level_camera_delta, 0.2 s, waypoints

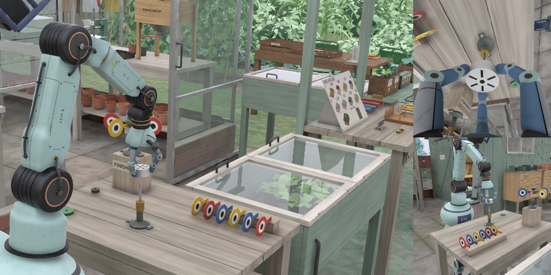R -182 651 1759, 0 99 12, -99 1 -10, 53, tips 0 -33 146, 30 18 147, -30 18 146. Base. Camera 852, 1 29 96, 100 -5 0

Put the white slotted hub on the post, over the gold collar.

R500530500500500500486t500515495i481488492m519488492 B500500500
